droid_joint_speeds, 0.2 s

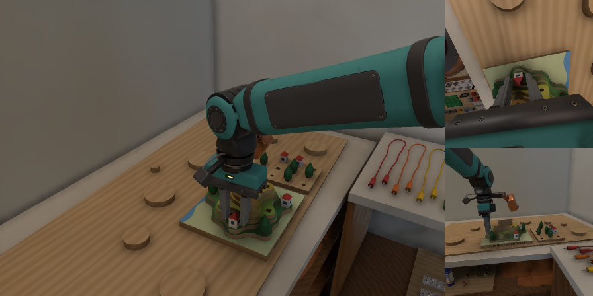R joints -7 2 111 0 66 70, 647 67 29, 0 0 -100, 89 45 0, 30. Camera 184 407 503, 73 -49 -49, -56 -83 -1

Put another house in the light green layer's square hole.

[0.01, -0.04, -0.14, 0.00, 0.19, 0.03, 0.73]
